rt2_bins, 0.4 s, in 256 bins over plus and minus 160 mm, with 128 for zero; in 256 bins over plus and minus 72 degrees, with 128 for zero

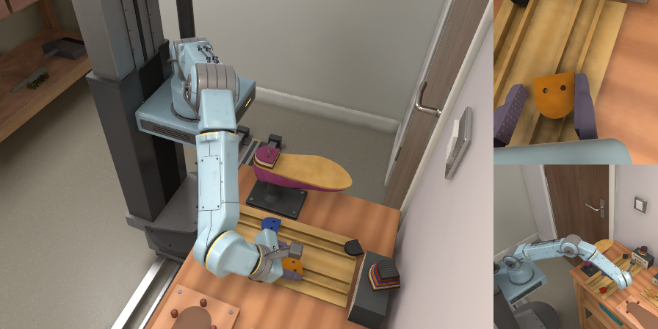R 550 -480 851, 69 38 -61, 48 -88 0, 55. Base. Camera 630 -936 1635, -27 65 -71, 92 39 1

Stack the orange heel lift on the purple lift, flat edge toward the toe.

0 128 128 127 128 128 128 120 128 128 128
